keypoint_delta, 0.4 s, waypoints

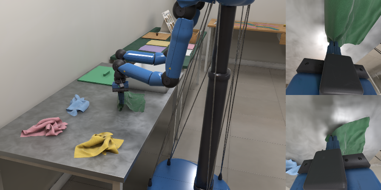R -102 751 1936, 8 100 0, 100 -8 -1, 2. L -97 751 1695, 9 100 0, 100 -9 -2, 4. Base. Camera 1612, 2 38 92, 100 -4 0

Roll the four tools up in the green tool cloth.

R463496500555494500545487500 L461496500552484500545496500 B500500500
